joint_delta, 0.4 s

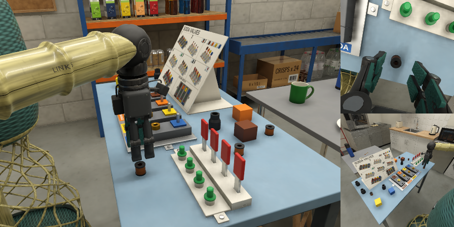R joints 166 89 17 129 -88 -92 37, 505 -468 79, 0 -1 -100, 4 -100 1, 54. Torso joints 592. Base. Camera 445 -998 405, 23 88 -42, 96 -27 -4

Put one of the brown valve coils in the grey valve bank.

R489515491508476507503500 B500500500
